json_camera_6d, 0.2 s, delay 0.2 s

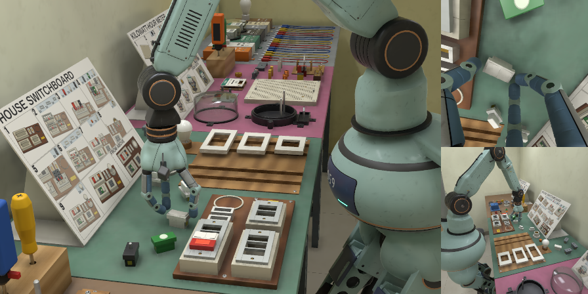R -110 120 1196, 2 92 39, -91 -14 39, 38, tips 0 -60 147, 9 5 146, -9 5 147. Base. Camera 611, -3 -92 -39
{"arm": {"position": [-0.110, 0.120, 1.196], "rotation": [-0.411, 0.361, -0.837, -0.911, -0.144, 0.386], "gripper": 0.038, "thumb": [0.000, -0.060, 0.147], "index": [0.009, 0.005, 0.146], "middle": [-0.009, 0.005, 0.147]}, "base": [0.000, 0.000, 0.000]}

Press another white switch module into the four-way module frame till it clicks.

{"arm": {"position": [-0.108, 0.128, 1.198], "rotation": [-0.411, 0.361, -0.837, -0.911, -0.144, 0.385], "gripper": 0.038, "thumb": [0.000, -0.060, 0.147], "index": [0.009, 0.005, 0.146], "middle": [-0.009, 0.005, 0.147]}, "base": [0.000, 0.000, 0.000]}
